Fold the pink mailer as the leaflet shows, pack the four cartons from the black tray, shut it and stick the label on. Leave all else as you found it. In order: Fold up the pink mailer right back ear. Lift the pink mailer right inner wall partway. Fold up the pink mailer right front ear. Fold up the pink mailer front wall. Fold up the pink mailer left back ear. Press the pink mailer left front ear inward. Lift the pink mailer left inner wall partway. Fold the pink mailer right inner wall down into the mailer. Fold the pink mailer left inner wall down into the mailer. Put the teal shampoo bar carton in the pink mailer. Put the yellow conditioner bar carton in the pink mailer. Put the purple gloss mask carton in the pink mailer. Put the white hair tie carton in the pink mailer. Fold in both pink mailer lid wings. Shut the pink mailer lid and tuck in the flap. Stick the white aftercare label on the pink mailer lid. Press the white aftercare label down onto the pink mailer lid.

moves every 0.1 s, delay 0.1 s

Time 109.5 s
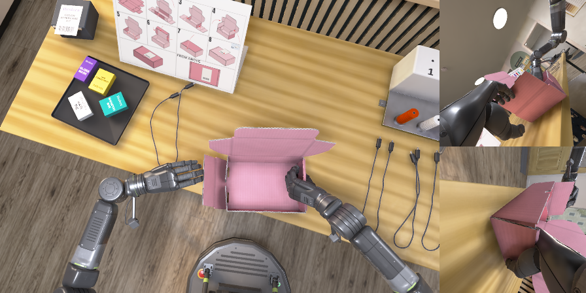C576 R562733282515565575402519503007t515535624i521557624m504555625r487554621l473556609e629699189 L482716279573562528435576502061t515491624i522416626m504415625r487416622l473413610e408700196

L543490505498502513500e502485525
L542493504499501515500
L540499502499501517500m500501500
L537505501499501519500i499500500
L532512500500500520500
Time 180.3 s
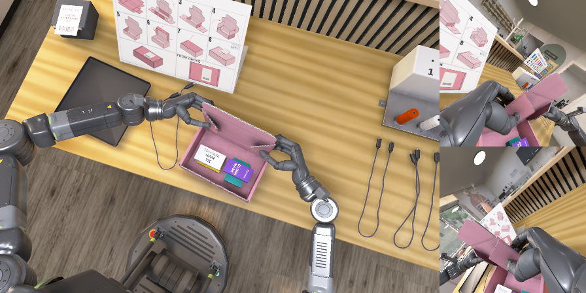C576 R531699296408517535536500593019t515531622i522565624m504565624r487564622l473565609e555700180 L493699317581517443442500418019t515469622i521435625m504435624r487436622l472434610e372673294

R507498492500506500500i500504501m500504501r500507500 L490498501500494500500t500511502i500496501m500496501r500494500l500494500
R508499492500506500500t500484501i500507501m500507501r500508500l500509500 L489499502500494500500t500516502i500493501m500493501r500492500l500490499
R511499492500507500500t500490500i500502500m500502500r500501500l500504500 L487499503500493500500i500498500m500497500r500498500l500496499
R517499489500512500500t500494500i500505500m500505500r500504500l500506500 L481499507500488500500t500510500i500495500m500495500r500495500l500494500
R521499487500515500500t500501500 L478499510500485500500t500501500
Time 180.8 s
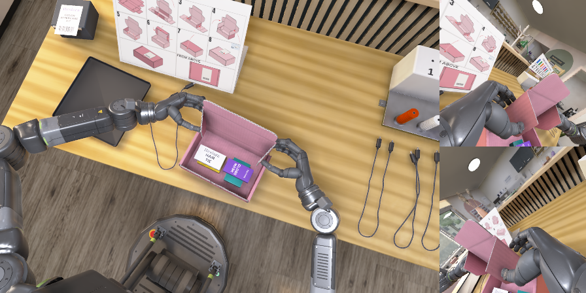C576 R536699293412517545545500589046t515513624i521574625m504573625r488575621l473576609e557700173 L488699319586517452451500413046t515487625i521426625m504426625r487425621l472424609e366675291

R515499490500511500500t500503500m500503500 L483500506500489500500t500496500
R506499495t500504500 L492499502m500499500
Lt500496500
hold
hold
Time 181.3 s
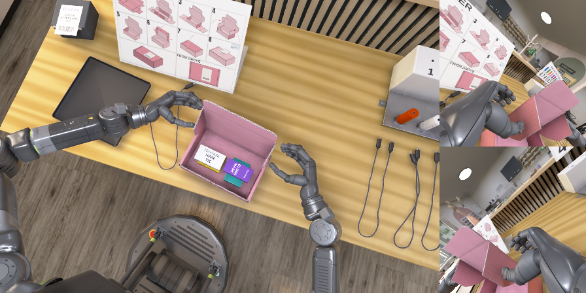C576 R541699291418517555556500583046t515516624i521577625m504577625r487577622l473579609e559698166 L482699321591517463463500407046t515484625i521423625m504423625r487422621l472420610e359679286

hold
hold
R498498499 L500499498
hold
hold
hold
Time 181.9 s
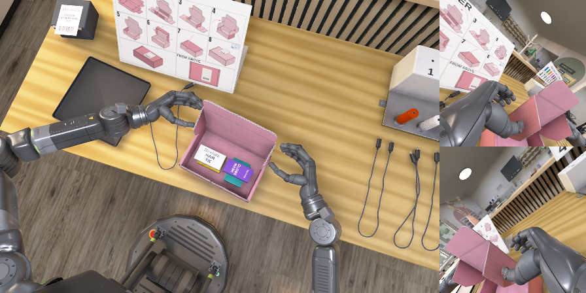C576 R541699291418517555556500583045t515517624i521577625m504577625r487577622l473579609e559698166 L483699321591517463463500407046t515484625i521423625m504423625r487422621l472420610e360679286

R504500493505497495500t500503500i500497500m500498500r500497500l500498500 L493492501506498505500t500498500i500501500m500501500r500501500l500501500
R508502486510493490500t500507499i500496499 L487486504511496510500t500499500
R509504482513491487500t500502500i500498500r500498500l500499500 L484479506515494513500
R507504482514491487500t500507499i500496500m500498500l500499500 L486479505515494513500
R504505482514491487500t500498500i500501500m500499500 L489477504515494513500
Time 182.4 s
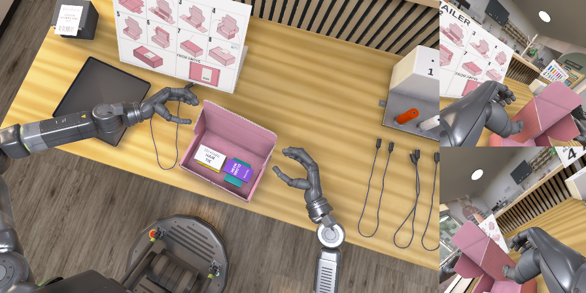C576 R543700287417521551549486586038t515521624i521574625m504575625r488575622l473578609e555703165 L479696323591530470466507406044t515483625i521424625m504424625r487423621l472421610e356671287

R502506482514491487500i500501500 L491476504515494513500e496461505
R500506483514491487500 L494476503515494513500e499462505
R499507484514490487500 L497476502515495513500e500467504
R497507484513490487500 L500477500515495513500e503473504
R495507484513491487500 L503477499515495513500
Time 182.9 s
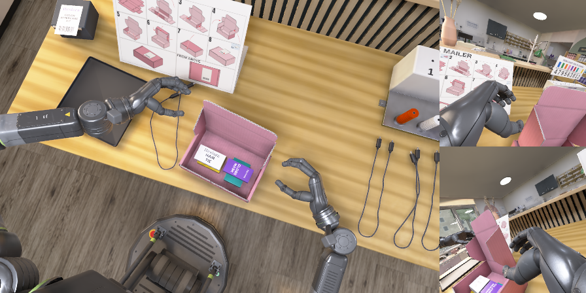C576 R544704278415528544530458585040t515519624i521574625m504574625r488575622l473577609e549709166 L475686326584554490473525407044t515483625i521424625m504424625r487423621l472421610e354653289

R493508485513491487500 L506478498515494513500
R492508486513491487500 L508480497515494513500
R491509487513490486500 L511482495515494513500
R491509488513490486500 L513483494515494513500
R490509489513491487500 L515486493515494513500e527481512
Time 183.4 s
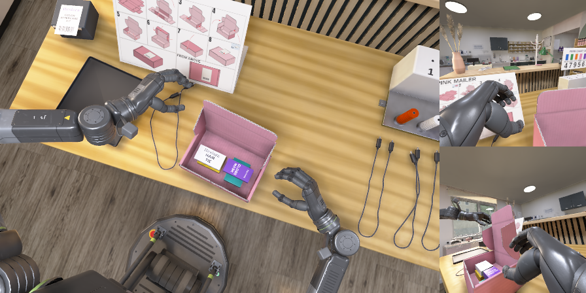C576 R541708271416539538506436577040t515519624i521574625m504574625r488575622l473577609e546711167 L477677326570570513474542413044t515483625i521424625m504424625r487423621l472421610e359644292

R489509491513491487500e499500505 L517488492515494513500e532482512
R489510492513491487500e500499506 L519491491515494513500
R489508493514490487500 L521491490515494513500
R489510494513490487500 L522496490514494513500
R489509496513491487500 L523497489514494513500
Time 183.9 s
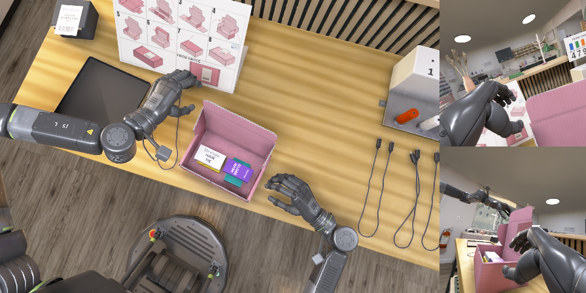C576 R536714267421549536479423560040t515519624i521574625m504574625r488575622l473577609e545712170 L485672324552577538472557423044t515483625i521424625m504424625r487423621l472421610e375637298

R490509498513491487500 L525500487515495513500e553488506
R490510499513491487500 L527503486514495513500e556490503
R492510502513491487500 L535507483510496508500e560495500
R492510503512491487500 L540510482
R495513502508494491500 L529508486
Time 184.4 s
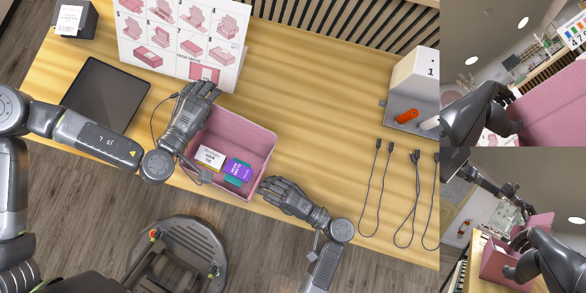C576 R531719267427558536454419537040t515519624i521574625m504574625r488575622l473577609e545711176 L497673318532574558466567434044t515483625i521424625m504424625r487423621l472421610e401632300

R497517501504497496500 L513503493
R498513499
hold
hold
Ri500498500m500496500
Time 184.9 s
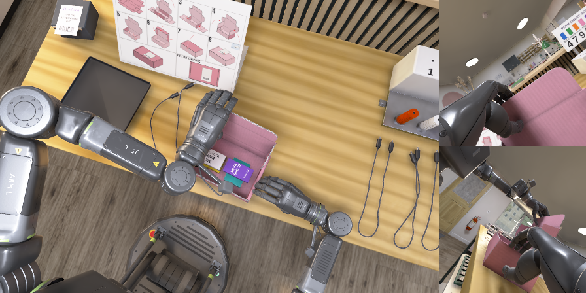C576 R531724267430561537446420528042t515519624i521576625m504578625r488575622l473577609e544711179 L505675315532574559466567434044t515483625i521424625m504424625r487423621l472421610e411634299

Rm500495500
Rm500494499
Ri499497500m500493499 L498499500
L497499501
Rm500492499 L496499501
Ri500497500 L497499501
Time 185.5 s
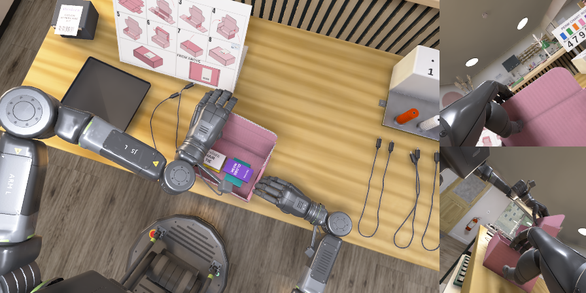C576 R531724267429560537446420527042t515519624i521575625m504577625r488575622l473577609e544711179 L505675315532574559466567434044t515483625i521424625m504424625r487423621l472421610e411634299

Rm500491499
R497504500
Ri500497500m500491499
Rm500491499 L498500500502500500500t500499500r500501500l500501500
Rm500490499 L498500499507500497500
Rm501490498 L497501497513500494500t500498500i500501500m500501500r500502500l500502500
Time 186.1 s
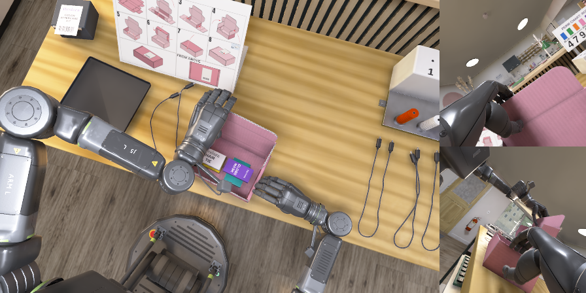C576 R531724267429560537446420527041t515519624i521574626m504576626r488575622l473577609e544711179 L504675315532573561466568435044t515482625i521424625m504424625r487423621l472421610e410634299

Ri501498500 L497502496517501491500e510512500
Rm501490498 L497502496518501491500r500503500l500502500
Ri501498499 L497503495518500491500t500492499i500504500m500502500r500502500
Ri500498499m500489497 L497504495517500491500i500504499r500503500l501503500
L497504494517500491500t500492498i500504499m500503499r500505500l501500500e512523499
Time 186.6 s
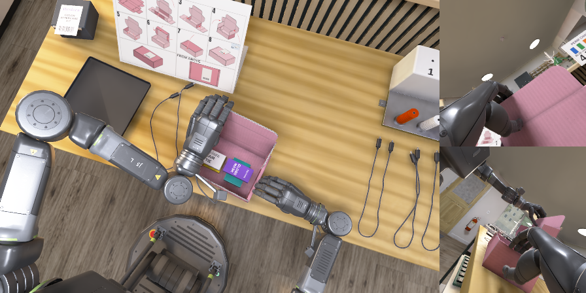C576 R531724268429560538447420527041t515519624i522574625m504576626r488575622l473577609e544710179 L504676314541549577477587457037t515479624i521427625m504426625r487426621l472423609e414640300

L496504494517500491500t500492498i500504499m500503499r500506500l501500500e506529500
Ri500499500 L496505495518500491500t501490499i500504500e506532499
L497505496518500491500t501490499m500502500l501500500e504533498
Rm500489497 L497508496518500491500t501489498i500505499m500502500e504533497
L497508497516500491500t501487497i500508499m500503500e504531496
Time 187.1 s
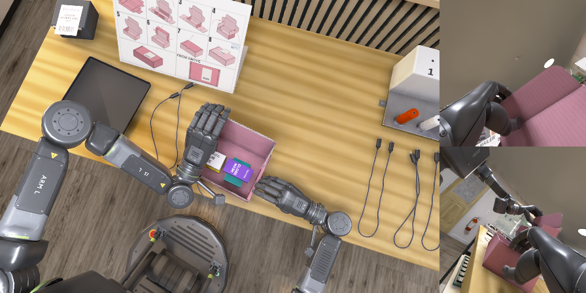C576 R531724268429560538446420527040t515519624i521573625m504576625r488575622l473577609e544711179 L503676312546522586489598481033t515477624i521428625m504429624r487431622l472421609e417653299

Ri500500501m500488497 L498507499t501486497e503520497
L500503499t501487497i500510499m500502500r500503499l500501500e501511498
Rm501488497 L500497493t501489497i499511498m500502499r500504499e496507500
L500492487498500501500t501495499i500507499m500501500r500502500e495508500
L502486482496499502500t501500500i500499500m500499500r500499500e495509500
